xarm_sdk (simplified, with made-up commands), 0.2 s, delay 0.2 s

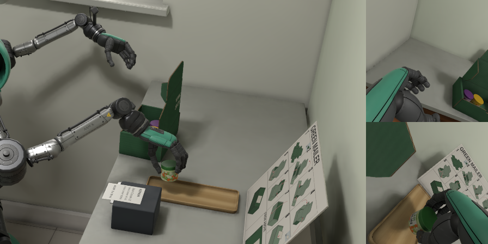R 542 -460 83, 16 -26 -95, 92 -32 24, 40, tips 15 22 124, 22 77 125, 4 76 125, -13 71 122, -27 73 109. L 589 137 155, -3 -83 -56, -100 3 1, 56, tips 15 -12 124, 21 -82 125, 4 -83 125, -13 -83 122, -28 -84 109. Base. Camera -79 -1797 975, 39 80 -45, 92 -38 11
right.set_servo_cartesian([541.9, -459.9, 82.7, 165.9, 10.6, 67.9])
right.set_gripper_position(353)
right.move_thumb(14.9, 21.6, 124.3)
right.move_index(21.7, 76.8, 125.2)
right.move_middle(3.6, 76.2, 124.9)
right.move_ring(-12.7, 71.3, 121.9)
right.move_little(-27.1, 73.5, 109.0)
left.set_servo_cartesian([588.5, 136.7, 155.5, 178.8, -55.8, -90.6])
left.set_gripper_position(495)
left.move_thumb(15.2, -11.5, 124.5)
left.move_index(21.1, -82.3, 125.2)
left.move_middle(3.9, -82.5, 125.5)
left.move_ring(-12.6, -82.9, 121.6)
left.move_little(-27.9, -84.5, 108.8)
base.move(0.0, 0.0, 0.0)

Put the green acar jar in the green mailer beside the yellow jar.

right.set_servo_cartesian([492.3, -424.2, 113.7, 166.0, 10.6, 67.9])
right.set_gripper_position(222)
right.move_thumb(16.1, 37.1, 121.1)
right.move_index(21.1, 66.5, 124.3)
right.move_middle(3.6, 73.2, 124.0)
right.move_ring(-12.7, 71.3, 122.0)
right.move_little(-27.2, 73.3, 109.0)
left.set_servo_cartesian([588.6, 136.7, 155.3, 178.8, -55.8, -90.6])
left.move_thumb(15.4, -11.2, 124.2)
left.move_index(21.2, -82.9, 125.8)
left.move_ring(-12.6, -82.7, 121.6)
left.move_little(-27.9, -84.5, 108.7)
base.move(0.0, 0.2, 0.0)
